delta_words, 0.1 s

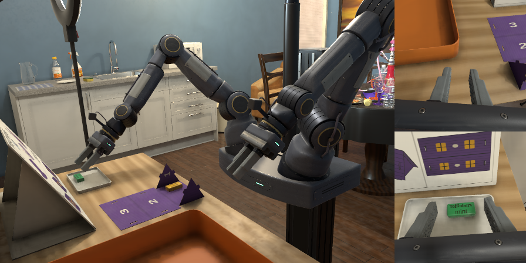R -415 417 1092, -66 61 -44, -56 0 83, 68. L 74 332 770, -70 67 -26, -34 1 94, 26. Base. Camera 473, -2 28 96, 100 6 0

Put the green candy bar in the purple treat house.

R left 9 down 19 near 7 tipaway 0 L left 1 B500500500
